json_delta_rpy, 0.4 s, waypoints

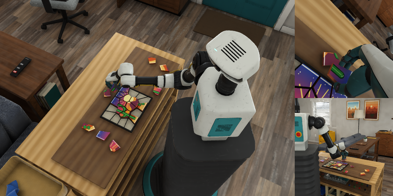R 447 -423 81, -8 0 -100, 91 -41 -7, 36, tips 15 19 125, 24 70 126, 7 72 125, -10 42 56, -22 41 51. Base. Camera 299 522 1428, -3 -54 -84, -100 4 2

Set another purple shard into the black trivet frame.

{"arm": {"position": {"x": 4.2, "y": 34.6, "z": 0.4}, "rotation": {"roll": 0.5, "pitch": 1.6, "yaw": 27.8}, "grip": 0.23, "thumb": {"thumb_x": 0.6, "thumb_y": 12.4, "thumb_z": -2.0}, "index": {"index_x": -0.2, "index_y": -5.4, "index_z": -1.1}, "middle": {"middle_x": -0.3, "middle_y": -6.7, "middle_z": -1.8}, "ring": {"ring_x": -0.2, "ring_y": 0.2, "ring_z": -0.4}, "little": {"little_x": 0.5, "little_y": 0.0, "little_z": 0.0}}, "base": {"forward": -0.1, "left": -0.1, "turn_left": 0.0}}
